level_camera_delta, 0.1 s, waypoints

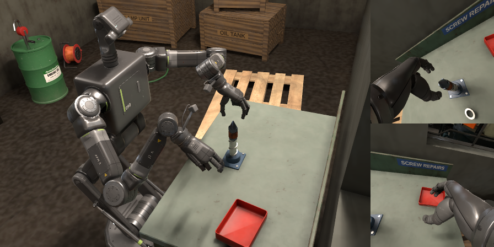R 27 831 882, 30 91 28, 69 0 -73, 65, tips 15 7 124, 23 87 126, 6 87 125, -10 40 66, -21 39 60. L 133 814 1143, 0 100 0, -97 0 24, 65, tips 15 -7 124, 23 -87 126, 7 -87 125, -10 -40 66, -21 -39 60. Base. Camera 1072, -5 59 80, 100 8 0

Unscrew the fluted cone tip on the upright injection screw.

R501501499500500500501t500499500i500500500m500500500r500500500l501500500 L499500500500500500501t500500500i500499500m499500500r500500500l501500500 B500500500
